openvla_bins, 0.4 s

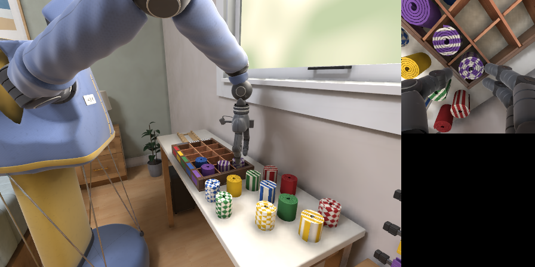R 163 88 797, 4 95 31, 38 -30 88, 57, tips 0 -40 176, 15 40 178, -15 39 178. Base. Camera 434, -3 -95 -31

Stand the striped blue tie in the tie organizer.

151 134 64 128 128 128 95 128 128 128 128 128 128 128 128 128 128 128 128
